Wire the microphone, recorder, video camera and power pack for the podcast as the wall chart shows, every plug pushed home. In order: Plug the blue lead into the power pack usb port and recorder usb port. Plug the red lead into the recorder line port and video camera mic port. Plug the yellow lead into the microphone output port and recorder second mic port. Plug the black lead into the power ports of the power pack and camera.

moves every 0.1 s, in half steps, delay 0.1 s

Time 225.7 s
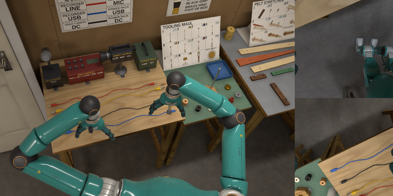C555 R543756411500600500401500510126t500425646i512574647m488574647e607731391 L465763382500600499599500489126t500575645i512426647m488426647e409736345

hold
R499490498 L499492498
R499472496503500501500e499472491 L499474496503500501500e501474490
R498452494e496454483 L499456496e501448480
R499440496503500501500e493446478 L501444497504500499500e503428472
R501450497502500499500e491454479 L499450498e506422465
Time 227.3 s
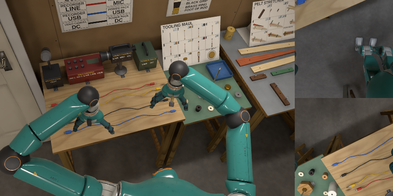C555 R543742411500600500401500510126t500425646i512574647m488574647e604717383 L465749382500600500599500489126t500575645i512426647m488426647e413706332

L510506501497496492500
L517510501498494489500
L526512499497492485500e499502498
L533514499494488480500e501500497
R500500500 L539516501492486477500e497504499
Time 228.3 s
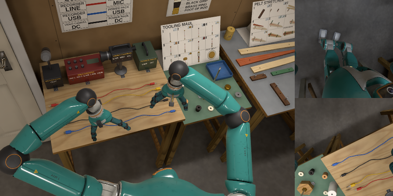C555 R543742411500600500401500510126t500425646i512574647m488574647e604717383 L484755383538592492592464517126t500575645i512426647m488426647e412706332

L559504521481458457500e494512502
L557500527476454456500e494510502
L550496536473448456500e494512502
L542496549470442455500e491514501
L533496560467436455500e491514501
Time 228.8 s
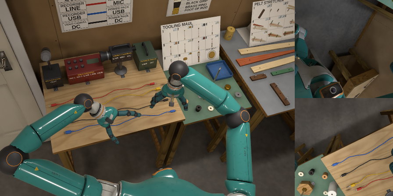C555 R543742411500600500401500510126t500425646i512574647m488574647e604717383 L500755390572569498556443561126t500575645i512426647m488426647e411709332

L517500568464432457500e494508499
L499510578462426458500e494510499
L481520587458422458500e494510499
L461532589456418459500e494510499
L440550586454414463500e494510499
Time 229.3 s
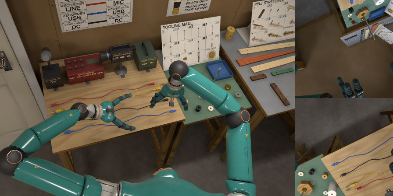C555 R543742411500600500401500510126t500425646i512574647m488574647e604717383 L500758411584542533481465592126t500575645i512426647m488426647e410712332

L423560575452412467500e495506496
L418566562447410463500
L435550546445412453500
L459526532451420444500
L476514521455428439500
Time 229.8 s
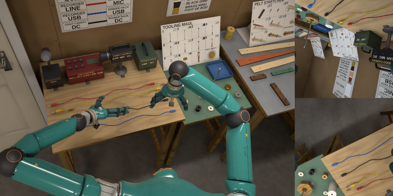C555 R543742411500600500401500510126t500425646i512574647m488574647e604717383 L482772429556543571417525549126t500575645i512426647m488426647e408716333

L478510517455428436500
L469508516456428441500
L462504516462436453500
L463500510467448464500
L468502502467456472500
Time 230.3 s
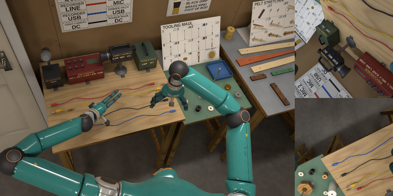C555 R543742411500600500401500510126t500425646i512574647m488574647e604717383 L473774434530552580434572478126t500575645i512426647m488426647e406721335

L469508494466458474500
L462522482462458479500
L447538468457456486500
L437548456453454491500
L437550446452456493500
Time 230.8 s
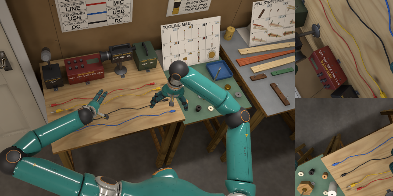C555 R543742411500600500401500510126t500425646i512574647m488574647e604717383 L462781429511575566466565432126t500575645i512426647m488426647e407721336

L446544437453460495500
L457536432455464494500
L466530434458468494500
L475522437461474495500e501500497
L483516442465478494500e496506498
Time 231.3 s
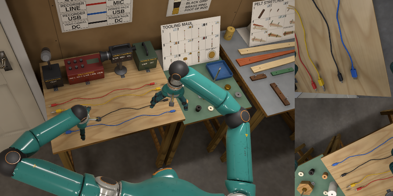C555 R543742411500600500401500510126t500425646i512574647m488574647e604717383 L449792411498595531497531405126t500575645i512426647m488426647e407718334

L489510447469480494500e496506498
L492504452473484496500
R500504500 L494506458476488497500
L496500469482490498500
L497500478486492497500
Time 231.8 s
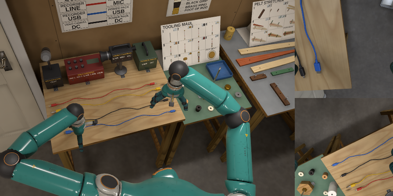C555 R543742411500600500401500510126t500425646i512574647m488574647e604717383 L446794397499600506513506401126t500575645i512426647m488426647e406719333

L499500484492496498500
L499500491496498501500
hold
hold
hold
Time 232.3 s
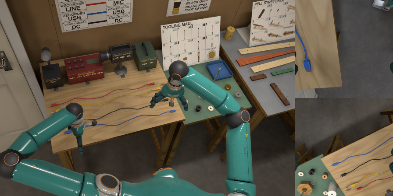C555 R543742411500600500401500510126t500425646i512574647m488574647e604717383 L446794394500600500516500401126t500575645i512426647m488426647e406719332

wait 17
R512520499500512500500t500503500i500497500m500497500e523500499 L499522491t500497500i500503500m500503500
R525540498500524500500t500512500i500489500m500489500e544502497 L499542484499500498500t500488500i500512500m500512500
R535554498500530500500i500488500m500488500e555500492 L498548482t500488500i500512500m500512500
R537556497500534500500t500510499i500489499m500489499e558492486 L497540485t500490500i500511500m500511500
R538560496500536500500t500507499i500490499m500490499e556496487 L498534487t500493500i500511500m500511500
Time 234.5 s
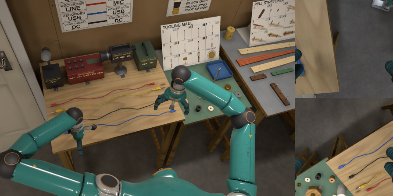C555 R547749411500600501403500525112t500435646i512564647m488564647e612717382 L446801392500600500516499401112t500565646i512436647m488436647e406719332

R539562498498536501500t500506500i500489500m500489500e552512492 L501526490t500494500i500511500m500511500
R539560498498536501500t500506500i500488500m500488500 L501512497t500494500i500511500m500511500
R538560499500536500500t500506500i500487498m500487498 Lt500494499i500511499m500511499
R537560497500536500500t500507500i500488494m500488494 Lt500493499i500511495m500511495
R538560496500536500500t500508500i500487488m500487488 Lt500492499i500512490m500512490
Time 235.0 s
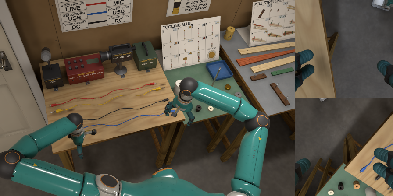C555 R558765410500600500417500556086t500444646i512547646m488547646e625720380 L446806390500600500516500401087t500555646i512451647m488451647e406719332

R539560498500534500500t500509500i500487486m500487486 Lt500491500i500513485m500513485
R539560498500534500500t500509496i500489490m500489490 Lt500491496i500511488m500511488
R537560497500536500500t500509492i500490495m500490495 Lt500491493i500511493m500511493
R537560497500536500500t500510488i500491498m500491498 Lt500491489i500510498m500510498
R537560497500536500500t500512487i500494499m500494499 Lt500488487i500506499m500506499
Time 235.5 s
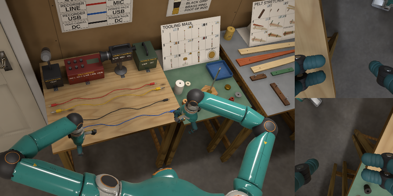C555 R568782410500600501440499580054t500458642i512528631m488528631e636728377 L445806390501600500516500401054t500542642i512471631m488471631e406719332

R539560498500536500500t500511491 Lt500489491i500504500m500504500
R539560498500536500500t500508495 Lt500492495i500502500m500502500
R537558497500534500500t500506499i500499500m500499500 Lt500494499
R532552498500530500500t500505500 Lt500495500
R528544498500526500500t500504500 Lt500495500
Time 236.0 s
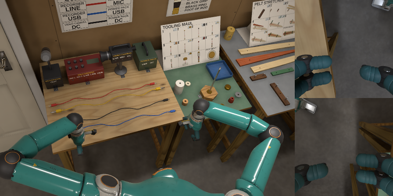C555 R578798409500600501470499595033t500472629i512523630m488523630e644736374 L445806390500600500516500401033t500528629i512478631m488478631e406719332

R523534499500520500500t500503500 Lt500497500
R516526499500514500500
R508514497500508500500
R502504499
hold
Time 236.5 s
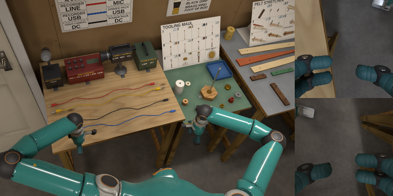C555 R584806409500600500486500599028t500477629i512522630m488522630e648740371 L445806390500600500516500401028t500523630i512478631m488478631e406719332

hold
B501500500
B508503504
L500500500 B521507512
B536512520
B547517525
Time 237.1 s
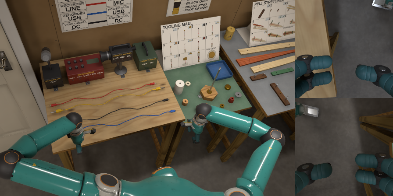C555 R581806412500600501485499599028t500477629i512522630m488522630e646740377 L444806391500600500517500402028t500523630i512478631m488478631e405719334

B552519528
B553519529
B548517527
B538514521
B525509514
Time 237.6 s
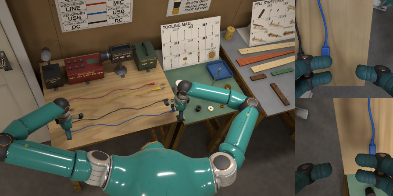C555 R562806444500600500475500597028t500477629i512522630m488522630e631740414 L427806410501600500527499404028t500523630i512478631m488478631e395719347

B510504506
hold
R503496493
hold
hold
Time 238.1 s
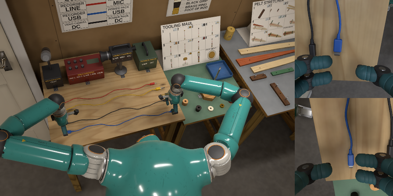C555 R557806451500600501473499596028t500477629i512522630m488522630e626740423 L423806412500600500530500404028t500523630i512478631m488478631e392719350

hold
hold
hold
hold
hold
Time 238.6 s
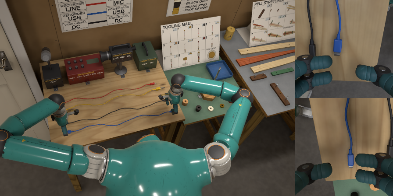C555 R557806451500600500473499596028t500477629i512522630m488522630e626740423 L423806413500600500530500404028t500523630i512478631m488478631e392719350

R506522508 L504524507500502500500
R512544514 L509548511500506500500
R514558517 L513562513500506500500
R514554517 L512560514501506502500
R511546512 L508550509
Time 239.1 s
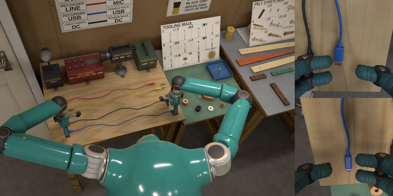C555 R559814454500600500473500596028t500477629i512522630m488522630e627744423 L425815415501600500527499404028t500523630i512478631m488478631e391724356

R507536507500500500500 L505538504
R502528503 L501528502
R500520500 L501522502
R500514500 L500516500
R500510500 L500510500
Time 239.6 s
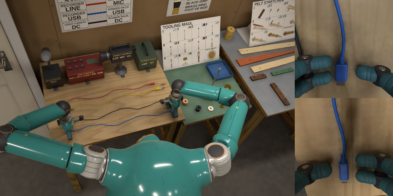C555 R560823456500600500472500596028t500477629i512522630m488522630e626749423 L426825416500600500525500403028t500523630i512478631m488478631e390730361

R500506500 L500504500
hold
hold
Rt500504500i500495500m500495500 Lt500496500i500505500m500505500
hold
Li500505500m500505500
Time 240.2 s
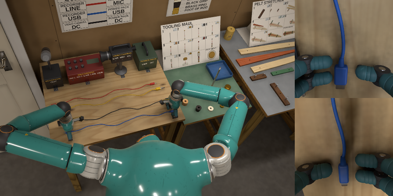C555 R561824456500600500473500596027t500477629i512521630m488521630e626750423 L426826416500600500525500403027t500523629i512479630m488479631e390730361

Rt500503500i500496500m500496500 Lt500497500i500505500m500505500
Ri500496501m500496501 Li500505500m500505500
Rt500503501i500496501m500496501 Lt500497500i500505500m500505500
Rt500503501i500496501m500496501 Lt500497500i500505500m500505500
Rt500504500i500495500m500495500 L500502500t500499500i500505500m500502500
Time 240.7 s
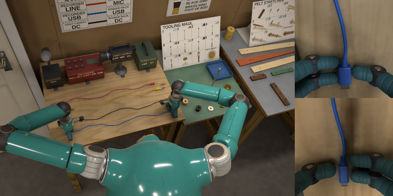C555 R560824456500600500472500596015t500482629i512515630m488515630e626750423 L426826416500600500525500403014t500518629i512486630m488486630e390730361

Rt500504500i500495500m500495500 Lt500502500i500505500m500499500
Rt500504500i500495500m500495500 Li500505500
Rt500499500i500495500m500501500 Li500502500
Rt500501499i500499499m500498499 Lt500496500i500500499m500502500
Rt500504498i500497498m500496498 Lt500494498i500501499m500504499
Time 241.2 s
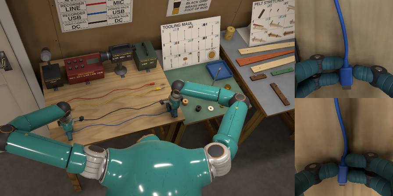C555 R560824456500600500472500596008t500485630i512509631m488511631e626750423 L426826416500600500525500403013t500519629i512491630m488486630e390730361

Rt500506497i500496498m500494498 Lt500493498i500502499
Ri500496498 Lm500504498
Rm500495498 Lt500495498i500504498m500505498
hold
Lt500495498
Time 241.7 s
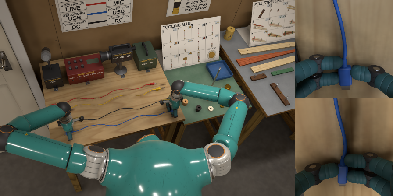C555 R560824456500600500472500596007t500486629i512509630m488510630e626750423 L426826416500600500525500403010t500516629i512490630m488488630e390730361

hold
R500498500 L500496500
R500488500 L500488500
R500474500500498500500 L500480500500504500500
R500464500500492500500 L500478500500510500500
R493458497500482500500 L500478500500518500500
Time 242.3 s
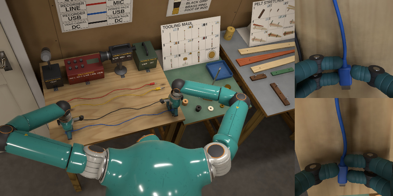C555 R560821456500600500471500596007t500486629i512509630m488510631e626749423 L426823416500600500523500403010t500516629i512490630m488488630e390729360

R482454495500470500500e490470507 L500480500500528500500
R468458495500464500500 L500478500500532500500
R453474491499464498500 L500478500498534501500
R442486488499464498500 L503480501497536499500
R439496488498464501500 L506482501499536498500
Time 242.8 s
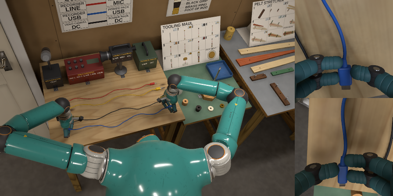C555 R552811454500600500445500584007t500486629i512509630m488510631e622743425 L426817416500600500496500400010t500516629i512490630m488488630e391726358

R439500488498462501500 L508482502500534500500
R439502488500462500500 L512482499500534500500
R439502488501464502500 L514484500500534500500
R441502487501464502500 L517486501500534500500
R440500489501464502500e446498512 L520490501500536500500
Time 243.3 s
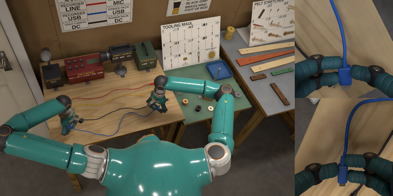C555 R536811451500600500420500560007t500486629i512509630m488510631e609745431 L429812416500600500464500407010t500516629i512490630m488488630e391725358

R440502489500464500500 L520492501500536500500
R439502488500462500500 L520494501500534500500
R438502486500462500500 L522494500498534501500
R439500488501464502500 L520494501498534501500
R439500488501464502500 L520496501500536500500
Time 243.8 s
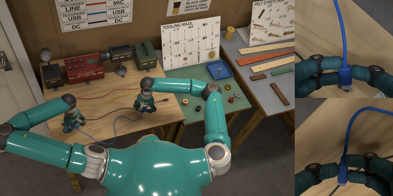C555 R519811447500600500404500529007t500486629i512509630m488510631e594745433 L435810416500600500436500423010t500516629i512490630m488488630e391727360

R439502488500462500500 L522498500499536498500
R439502488500462500500 L522498500499534498500
R439502488501464502500 L522500500500534500500
R439500488501464502500 L523500502500534500500
R441502487500464500500e441498491 L523498502500534500500
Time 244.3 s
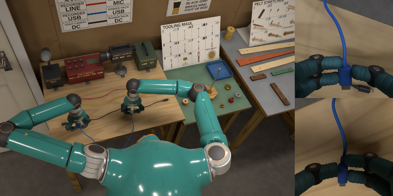C555 R503812444500600500400500494007t500486629i512509630m488510631e578747433 L440810416500600500414500449010t500516629i512490630m488488630e391729364

R442506488500464500500e439498488 L522498500500536500500
R446508491501468502500 L522500500500536500500
R455510489501476502500 L520498501500534500500e504502517
R466514492500486500500 L521498503500530500500
R472514494500494500500 L520498501500524500500
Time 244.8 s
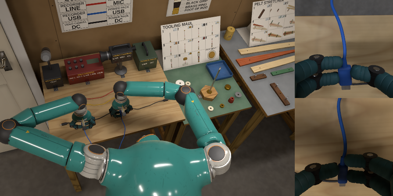C555 R489814441500600500406500467007t500486629i512509630m488510631e563747430 L446809417500600500402500479010t500516629i512490630m488488630e392731368

R482512498 L522502500500516500500
L522502500
L517502501
L510500501
hold
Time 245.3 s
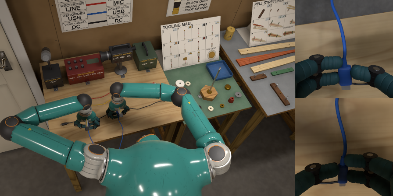C555 R486815441500600500406500465007t500486629i512509630m488510631e559749428 L451809417500600500401500489010t500516629i512490630m488488630e392734373

R499500498
hold
hold
hold
B501500500
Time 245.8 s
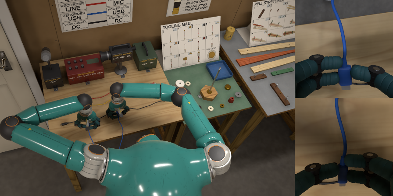C555 R485815440500600500406500466007t500486629i512509630m488510631e559749428 L451809417500600500401500488010t500516629i512490630m488488630e393734373

B509502502
B521504505
B534506508
B546508510
B555510512
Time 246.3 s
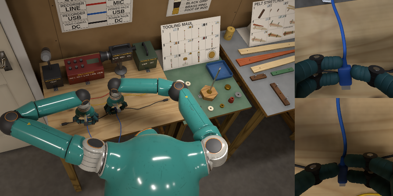C555 R481815450500600500407500464007t500486629i512509630m488510631e556749436 L448809425500600501401500487010t500516629i512490630m488488630e390734379

B560511514
B561512514
B560512514
B555511513
B548509511
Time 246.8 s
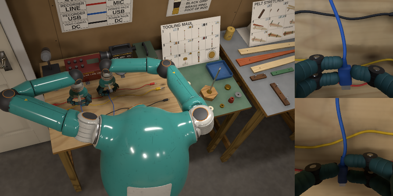C555 R468816480500600500409500459007t500486629i512509630m488510631e544749469 L436809454500600500402500482010t500516629i512490630m488488630e381734403

B538507509
L501498494 B527505506
B514502503
hold
hold
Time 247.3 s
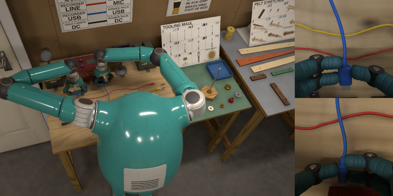C555 R461816494500600500410500457007t500486629i512509630m488510631e536749488 L429809467500600500402500479010t500516629i512490630m488488630e375734417

hold
hold
hold
hold
hold
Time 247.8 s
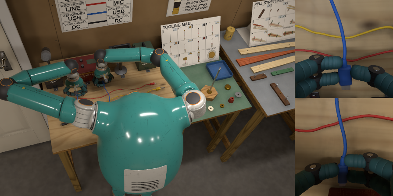C555 R462816493500600500410500457007t500486629i512509630m488510631e536749487 L430809466500600500402500479010t500516629i512490630m488488630e375734417

R498498501
R494498513498502501500
R488496525495504503500
R487496528
R489498524498502504500
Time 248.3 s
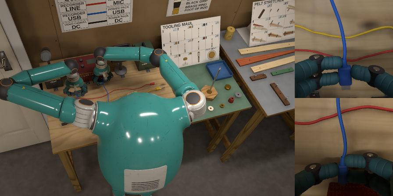C555 R460815496499600498409498459007t500486629i512509630m488510631e535749487 L430809466500600500402500479010t500516629i512490630m488488630e375734417

R493498519
R496500512
R497500507
hold
hold
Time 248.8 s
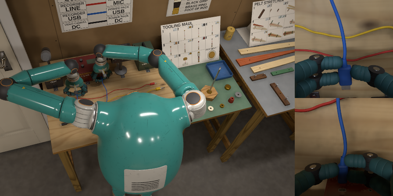C555 R458815500497600497409496459007t500486629i512509630m488510631e533750486 L430809466500600500402500479010t500516629i512490630m488488630e375734417

hold
R498500504
R498500508501500497500
R497500507
R497500507500500500500
R497500507
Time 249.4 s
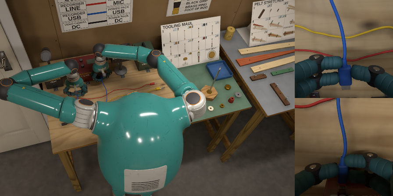C555 R458815501498600497409498459007t500486629i512509630m488510631e532750485 L430809466500600500402500479010t500516629i512490630m488488630e375734417

R497500507
R497500509
R498500511
R497500514
R497498517
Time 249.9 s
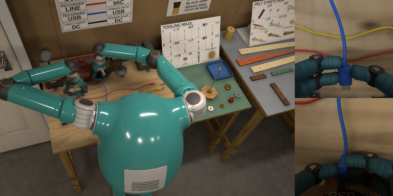C555 R457815502498600497409497459007t500486629i512509630m488510631e530750484 L430809466500600500402500479010t500516629i512490630m488488630e375734417

R495498518
R496500519
hold
R499500513
hold
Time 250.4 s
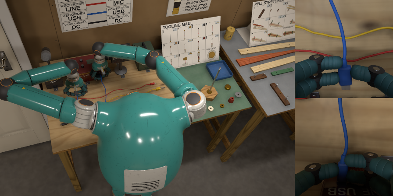C555 R457815504498600497409497459007t500485629i512509630m488510631e529750484 L430809466500600500402500479010t500516629i512490630m488488630e375734417

hold
R501500504
R503500498
R504500495
hold
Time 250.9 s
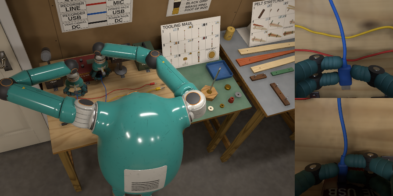C555 R457815504498600498409497459007t500486629i512509630m488510631e530750484 L430809466500600500402500479010t500516629i512490630m488488630e375734417

Rt500504498i500497499m500496498
Rt500505498
hold
Rt500502499i500501499m500499499
Rt500495501i500508500m500506500
Rt500492500i500512500m500511500
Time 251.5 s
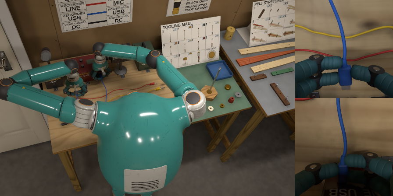C555 R457815503498600498409497459007t500486630i512509631m488511631e530750484 L430809466500600500402500479010t500516629i512490630m488488630e375734417

Rt500491500i500512500m500511499
Rt500494500m500507500
Rt500498500
Ri500501500
hold
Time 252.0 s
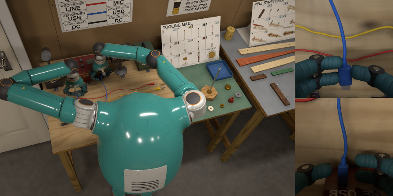C555 R457815503498600497409497459028t500477630i512522630m488522631e530750484 L430809466500600500402500479010t500516629i512490630m488488630e375734417

hold
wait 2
R501484497
R504466492
R517458482500502500500
R531462470500508500500e542472523
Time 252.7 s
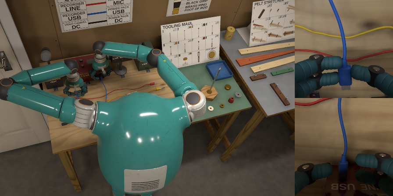C555 R458810502498600498409497459028t500477630i512522630m488522631e531748485 L430809466500600500402500479010t500516629i512490630m488488630e375734417

R542472465500518500500
R550480464499528498500
R559490466499534498500
R565494468499536498500 L503500501
R569498473499536498500 L509500503
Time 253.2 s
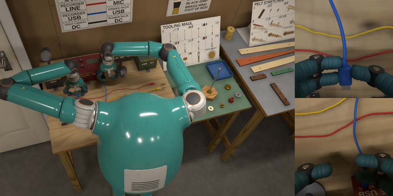C555 R471804493497600499402497481028t500477630i512522630m488522631e546743492 L430809466500600500402500479010t500516629i512490630m488488630e375734417

R569500478499536498500 L520498508
R572504481499536498500e567494511 L531498513
R571506484499536498500 L541498518
R571504484499536498500 L560498525
R573504483499536498500 L578500530
